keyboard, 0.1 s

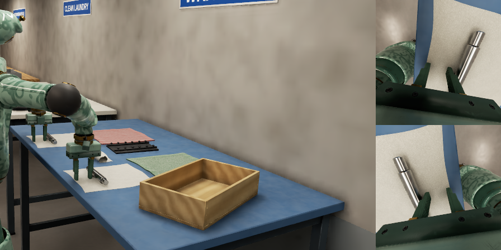R -342 480 1370, -1 100 -1, -84 -1 -54, 38. L -676 482 1865, 1 100 0, 84 -1 54, 38. Base. Camera 496, 1 20 98, 100 -6 0

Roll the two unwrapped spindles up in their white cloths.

L> w1 x3
